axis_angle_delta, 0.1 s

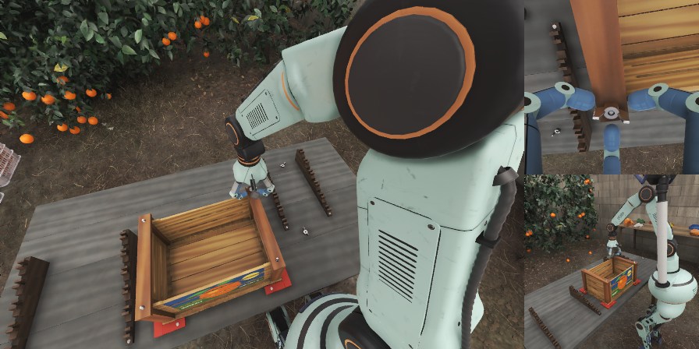R 394 104 181, 0 0 -100, 61 79 0, 38, tips 0 -27 133, 23 13 132, -23 14 132. Base. Head -18 52. Camera 44 186 721, 59 -20 -79, -32 -95 0

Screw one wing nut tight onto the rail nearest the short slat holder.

position: 0.0 0.0 0.0; rotation: 0.00 0.00 1.00 27.0; gripper: 3.8; thumb: 0.0 0.0 0.0; index: 0.0 0.0 0.0; middle: -0.1 0.0 0.0
base: 0.0 0.0 0.0
head: 0.1 0.0
